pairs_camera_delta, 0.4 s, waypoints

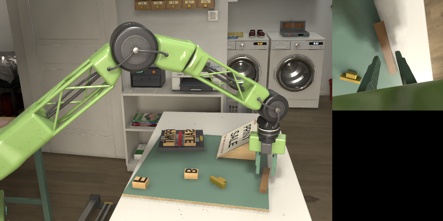R 330 210 1222, 3 94 33, 95 8 -32, 38. Base. Camera 651, -3 -94 -33

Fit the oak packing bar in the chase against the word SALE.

position x=+0 y=+16 z=+7 rotation rx=+0.0 ry=+0.5 rz=+0.2 | base forward=+0 left=+0 turn_left=+0.0
